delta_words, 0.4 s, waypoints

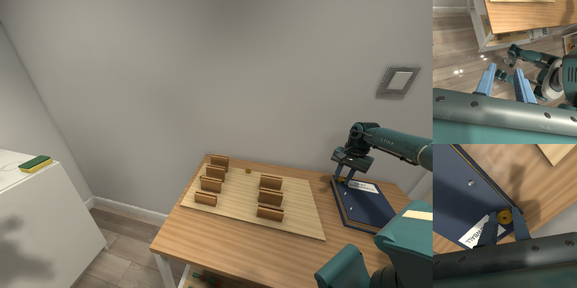R 499 444 496, 1 100 0, -63 0 78, 25. L -359 150 135, 52 83 22, 71 -27 -65, 32. Base. Head -28 30. Camera 1282, 0 50 87, 100 0 0

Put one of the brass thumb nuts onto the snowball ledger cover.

R down 3 cw 24 close 25 L right 0 B500500500
